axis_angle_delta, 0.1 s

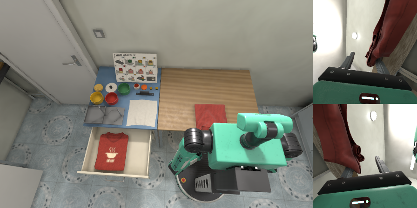R 239 -107 182, 66 0 75, -75 -1 66, 64. L 240 120 180, 65 0 76, 76 1 -65, 64. Base. Camera -183 401 1625, 45 7 -89, 6 -100 -5

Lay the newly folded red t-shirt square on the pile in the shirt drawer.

right position: 0.0 0.0 0.5
left position: 0.0 0.0 0.5
